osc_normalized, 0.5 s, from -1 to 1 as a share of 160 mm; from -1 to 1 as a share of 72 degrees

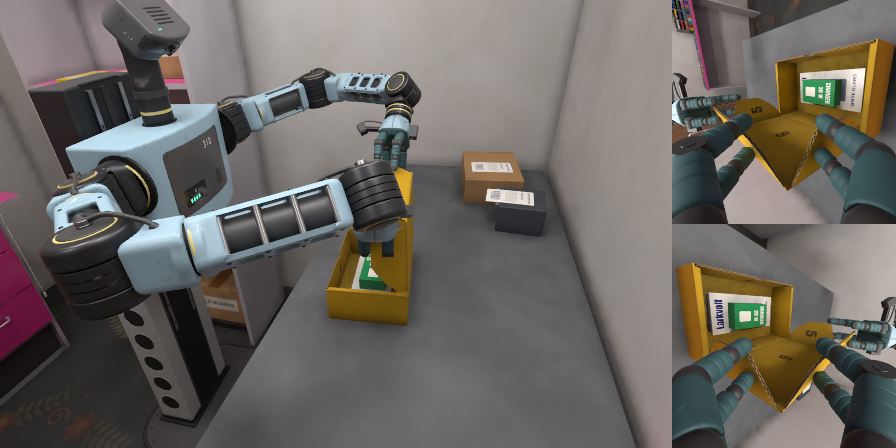R 519 -111 1003, -12 78 -61, -9 60 79, 58, tips 19 -37 131, 19 37 131, -19 37 131, -19 -39 131. L 509 100 1003, -5 -79 -61, 4 61 -79, 57, tips 19 36 131, 19 -36 131, -19 -37 131, -19 39 131. Base. Camera 621 -690 1342, -25 83 -50, 97 25 -7

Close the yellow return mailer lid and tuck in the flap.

[-0.156, 0.062, -0.100, -0.217, -0.051, 0.107, -0.03, 0.000, 0.000, 0.000, 0.000, 0.000, 0.000, 0.000, 0.000, 0.000, 0.000, 0.015, 0.007, -0.151, -0.073, -0.093, 0.224, -0.033, -0.107, -0.02, 0.000, 0.000, 0.000, 0.000, 0.000, 0.000, 0.000, 0.000, 0.000, 0.000, -0.008, -0.002, 0.000, 0.000, 0.000]
